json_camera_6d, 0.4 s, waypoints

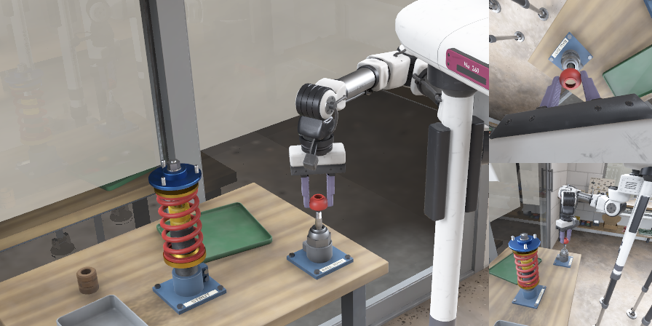R 155 78 1713, 6 89 45, -100 6 2, 38. Base. Camera 991, -7 -89 -44
{"arm": {"position": [0.155, 0.078, 1.713], "rotation": [0.008, 0.447, -0.894, -0.998, 0.061, 0.021], "gripper": 0.038}, "base": [0.000, 0.000, 0.000]}

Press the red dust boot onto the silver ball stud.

{"arm": {"position": [0.155, 0.082, 1.714], "rotation": [0.007, 0.448, -0.894, -0.998, 0.059, 0.022], "gripper": 0.026}, "base": [0.000, 0.000, 0.000]}
